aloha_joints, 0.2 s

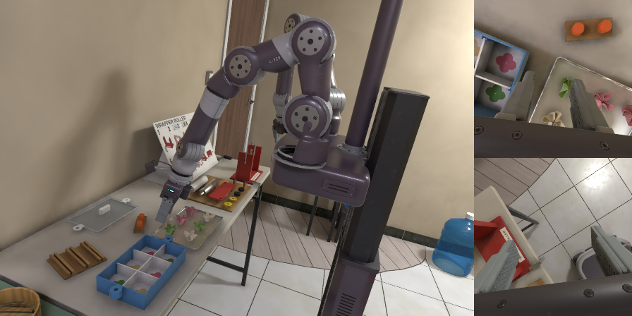R joints 36 30 9 144 68 -28 -173, 207 -418 231, -16 -42 -89, -94 35 0, 94. L joints 2 8 95 56 142 -6 51, 417 217 96, 27 8 -96, 27 -96 0, 47. Torso joints 862. Base. Camera -31 905 575, 31 -89 -32, -92 -37 13
[0.037, 0.139, 1.663, 0.977, 2.474, -0.113, 0.894, 0.50, 0.635, 0.525, 0.159, 2.516, 1.188, -0.487, -3.027, 1.00, 0.862, 0.000, 0.000, 0.000]

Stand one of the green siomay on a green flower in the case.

[-0.088, 0.180, 1.659, 0.984, 1.920, -0.127, 1.628, 0.50, 0.635, 0.528, 0.155, 2.517, 1.189, -0.486, -3.028, 1.00, 0.862, 0.000, 0.000, 0.000]
